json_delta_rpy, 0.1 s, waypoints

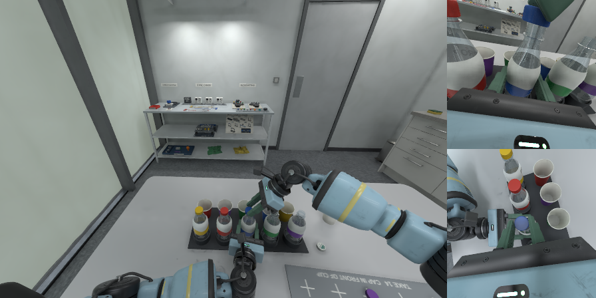R 545 19 197, -11 57 -82, 99 17 -1, 29. L 551 21 91, 98 3 -18, 3 -100 -2, 53. Base. Camera 172 23 646, 84 22 -49, 25 -97 0

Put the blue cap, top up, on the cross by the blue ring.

{"right": {"position": {"x": -1.1, "y": -2.3, "z": 5.0}, "rotation": {"roll": -0.1, "pitch": -0.1, "yaw": -0.2}, "grip": 0.00}, "left": {"position": {"x": -0.1, "y": -0.6, "z": -0.6}, "rotation": {"roll": 0.1, "pitch": -0.2, "yaw": -0.1}, "grip": 0.44}, "base": {"forward": -0.2, "left": 0.7, "turn_left": 0.0}}
